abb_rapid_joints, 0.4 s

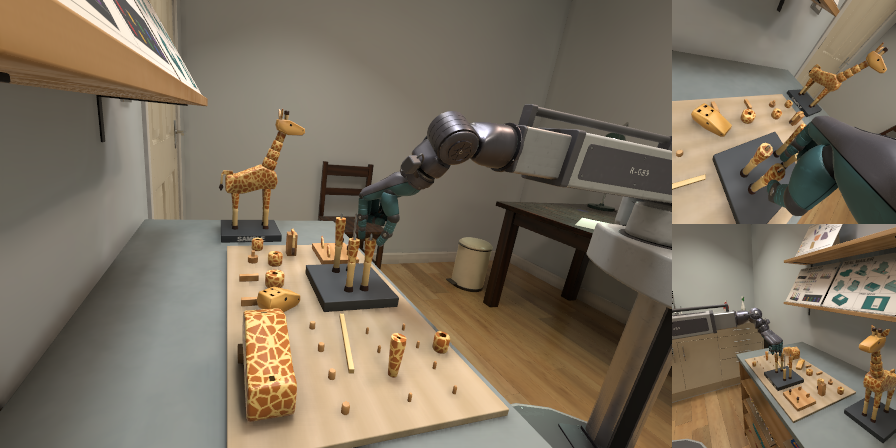R joints -16 94 74 -29 -70 62, 687 110 149, 6 8 -100, 77 -64 0, 13, tips 15 25 122, 15 70 123, 6 36 86, -9 31 78, -18 33 70. Torso joints 609. Camera 732 745 354, 4 -96 -28, -99 -7 10
MoveAbsJ [-16.1,94.0,73.6,-28.6,-69.9,61.9], vmax, fine, tool0;
g_MoveTo 13.1;
Set_thumb [14.9,24.9,121.8];
Set_index [14.7,70.1,123.0];
Set_middle [5.9,36.0,86.2];
Set_ring [-9.1,31.5,78.5];
Set_little [-18.4,32.6,69.9];
Set_torso [608.8];

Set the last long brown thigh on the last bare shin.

MoveAbsJ [-21.2,96.4,82.0,-30.1,-74.5,65.2], vmax, fine, tool0;
g_MoveTo 12.7;
Set_thumb [14.8,25.1,121.8];
Set_index [14.6,70.0,123.5];
Set_middle [5.8,36.2,86.5];
Set_ring [-9.1,31.4,78.0];
Set_little [-18.2,32.7,70.5];
